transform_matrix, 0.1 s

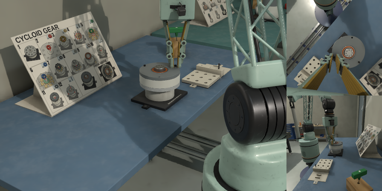R -187 -561 139, 0 0 -100, 81 -58 0, 14. Base. Camera 691 471 653, -52 -73 -44, -81 58 -2
matrix: 0.582 0.813 0.000 -0.187 0.813 -0.582 0.003 -0.561 0.003 -0.002 -1.000 0.139; gripper: 0.014
base: 0.000 0.000 0.000

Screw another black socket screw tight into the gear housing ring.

matrix: 0.520 0.854 0.000 -0.187 0.854 -0.520 0.003 -0.561 0.002 -0.002 -1.000 0.139; gripper: 0.000
